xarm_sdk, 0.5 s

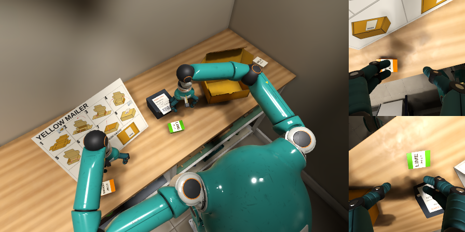R 476 74 127, 0 0 -100, 20 98 0, 66, tips 0 -42 141, 12 41 142, -12 41 143. L 318 456 127, 0 -1 -100, -8 -100 1, 66, tips 0 42 142, 12 -41 143, -12 -41 142. Base. Camera -47 336 976, 49 -20 -85, -38 -92 0
right.set_servo_cartesian([476.1, 74.3, 127.4, -179.8, -0.2, 168.2])
right.set_gripper_position(444)
right.move_thumb(0.0, -41.9, 141.4)
right.move_index(11.5, 41.4, 142.3)
right.move_middle(-11.5, 40.8, 142.5)
left.set_servo_cartesian([318.3, 456.1, 127.4, 179.3, 0.0, -4.6])
left.set_gripper_position(447)
left.move_thumb(0.0, 42.2, 141.7)
left.move_index(11.5, -41.2, 142.8)
left.move_middle(-11.5, -41.2, 142.5)
base.move(0.0, 0.0, 0.0)

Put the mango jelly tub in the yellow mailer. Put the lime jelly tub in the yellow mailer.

right.set_servo_cartesian([476.8, 73.2, 127.2, -180.0, -0.2, 168.2])
right.move_thumb(0.0, -42.0, 141.4)
right.move_index(11.5, 41.7, 142.6)
right.move_middle(-11.5, 40.7, 142.6)
left.set_servo_cartesian([319.0, 455.0, 127.7, 179.4, 0.1, -4.6])
left.move_thumb(0.0, 42.3, 141.7)
left.move_index(11.5, -41.6, 142.2)
left.move_middle(-11.5, -42.0, 142.0)
base.move(-23.0, 25.5, 3.2)
